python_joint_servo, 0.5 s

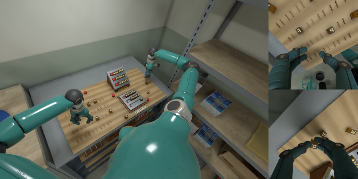R joints 63 95 -58 82 -80 82 48, 439 -557 937, 0 -1 -100, -71 71 -1, 12, tips 0 -15 144, 12 10 145, -12 18 147. L joints 107 51 -85 112 -82 79 -53, 408 69 952, 0 0 -100, -71 -71 0, 32, tips 0 25 146, 12 -24 146, -12 -24 147. Torso joints 464. Base. Camera 27 176 1657, 38 -55 -75, -72 -68 14
right.servo_j([1.105, 1.663, -1.004, 1.429, -1.401, 1.424, 0.846])
right.gripper.move(0.012)
right.move_thumb(0.000, -0.015, 0.144)
right.move_index(0.012, 0.010, 0.145)
right.move_middle(-0.012, 0.018, 0.147)
left.servo_j([1.864, 0.883, -1.487, 1.951, -1.432, 1.370, -0.918])
left.gripper.move(0.032)
left.move_thumb(0.000, 0.025, 0.146)
left.move_index(0.012, -0.024, 0.146)
left.move_middle(-0.012, -0.024, 0.147)
torso.move(0.464)
base.move(0.000, 0.000, 0.000)

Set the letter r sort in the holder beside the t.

right.servo_j([1.116, 1.721, -1.019, 1.659, -1.377, 1.428, 0.053])
right.gripper.move(0.000)
right.move_thumb(0.000, -0.009, 0.142)
right.move_index(0.012, 0.011, 0.144)
right.move_middle(-0.012, 0.008, 0.144)
left.servo_j([1.861, 0.882, -1.488, 1.950, -1.433, 1.369, -0.919])
left.move_thumb(0.000, 0.026, 0.146)
left.move_middle(-0.012, -0.023, 0.146)
